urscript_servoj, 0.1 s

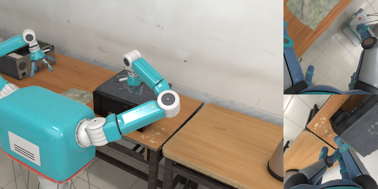R joints 99 69 -54 114 105 -103 70, 421 -225 298, 23 2 -97, 97 1 23, 0, tips 0 20 113, 18 0 131, 0 24 130, -17 0 131. L joints 47 97 -13 111 -64 97 -53, 380 402 262, 13 -22 -97, -1 -98 22, 125, tips 0 69 123, 96 0 108, 0 -69 123, -90 0 114. Torso joints 329. Camera -761 -968 1137, 73 44 -52, 53 -85 3
servoj([1.7297, 1.2070, -0.9435, 1.9923, 1.8310, -1.7909, 1.2166]) # right
rq_move(255) # right
set_thumb([0.000, 0.020, 0.113]) # right
set_index([0.018, 0.000, 0.131]) # right
set_middle([0.000, 0.024, 0.130]) # right
set_ring([-0.017, 0.000, 0.131]) # right
servoj([0.8121, 1.7008, -0.2301, 1.9393, -1.1123, 1.7011, -0.9249]) # left
rq_move(2) # left
set_thumb([0.000, 0.069, 0.123]) # left
set_index([0.096, 0.000, 0.108]) # left
set_middle([0.000, -0.069, 0.123]) # left
set_ring([-0.090, 0.000, 0.114]) # left
set_torso([0.329])

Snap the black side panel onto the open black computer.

servoj([1.7275, 1.2321, -0.9306, 2.0078, 1.8538, -1.7984, 1.2138]) # right
set_thumb([0.000, 0.023, 0.112]) # right
set_middle([0.000, 0.021, 0.130]) # right
servoj([0.8114, 1.7007, -0.2305, 1.9394, -1.1136, 1.7002, -0.9254]) # left
rq_move(4) # left
set_ring([-0.094, 0.000, 0.110]) # left
